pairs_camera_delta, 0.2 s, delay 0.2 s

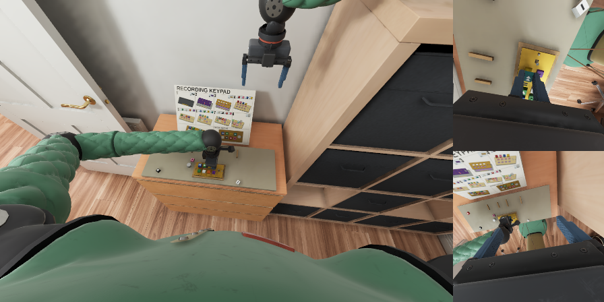R 118 -229 556, 0 55 84, 100 8 -5, 110. L -62 71 836, 0 54 84, -12 84 -54, 18. Camera 803, 0 -54 -84

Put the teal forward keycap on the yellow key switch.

R: position x=+0 y=+0 z=+0 rotation rx=+0.1 ry=+0.0 rz=+0.0 | L: position x=+0 y=+2 z=+5 rotation rx=+0.0 ry=+0.0 rz=-0.1 grip=-3
